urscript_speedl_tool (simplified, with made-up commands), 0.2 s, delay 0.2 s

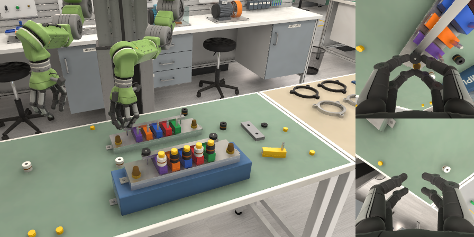R -430 517 906, 1 100 0, -44 0 -90, 29, tips 18 -22 146, 18 23 146, -18 22 146, -18 -23 146. L -199 595 936, -8 99 -13, 84 0 -54, 19, tips 18 18 146, 18 -17 146, -18 -5 145, -18 5 145. Base. Camera 680, 0 52 85, 100 0 0

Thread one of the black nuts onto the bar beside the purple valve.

right: speedl(in_tool([0.000, 0.000, 0.000, 0.00, 0.00, 0.00]), a=5)
right: rq_move(195)
right: set_thumb([0.000, 0.000, 0.000])
right: set_index([0.000, 0.000, 0.000])
right: set_middle([0.000, 0.000, 0.000])
right: set_ring([0.000, 0.000, 0.000])
left: speedl(in_tool([0.008, -0.033, -0.001, 0.31, 0.00, 2.01]), a=5)
left: rq_move(247)
left: set_thumb([0.000, 0.000, 0.000])
left: set_index([0.000, 0.000, 0.000])
left: set_middle([0.000, 0.000, 0.000])
left: set_ring([0.000, 0.000, 0.000])
set_base([0.000, 0.000, 0.00])
